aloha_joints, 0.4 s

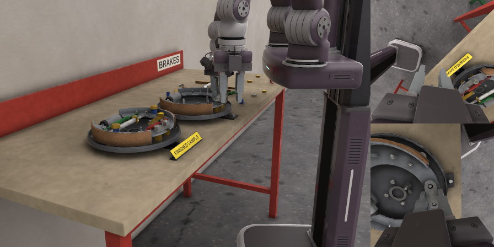R joints -41 17 38 101 0 23 155, 314 36 929, 1 0 -100, -92 40 0, 25. L joints 40 14 12 125 1 29 56, 292 384 1013, 1 0 -100, 99 13 1, 32. Torso joints 752. Base. Camera 345 1343 1269, 7 -94 -32, -100 -6 -2
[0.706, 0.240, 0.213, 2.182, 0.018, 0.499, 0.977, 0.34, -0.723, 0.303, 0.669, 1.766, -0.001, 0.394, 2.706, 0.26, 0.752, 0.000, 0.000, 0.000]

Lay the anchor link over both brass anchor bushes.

[0.705, 0.240, 0.213, 2.182, 0.017, 0.499, 0.980, 0.34, -0.723, 0.326, 0.682, 1.756, 0.000, 0.369, 2.705, 0.00, 0.752, 0.000, 0.000, 0.000]
